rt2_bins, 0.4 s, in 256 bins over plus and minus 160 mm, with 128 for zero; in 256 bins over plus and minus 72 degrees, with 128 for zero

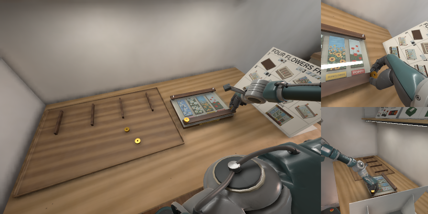R 245 -642 65, 1 2 -100, 48 -88 -1, 16, tips 15 31 124, 24 59 125, 7 65 125, -10 43 56, -22 42 51. Base. Head -38 46. Camera 115 -55 559, 55 -42 -72, -61 -79 0

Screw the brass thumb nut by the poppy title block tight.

0 127 128 127 129 128 70 253 128 128 128 128 128 128 128 128 128 128 128 128 128 128 128 128 128 128 128 128
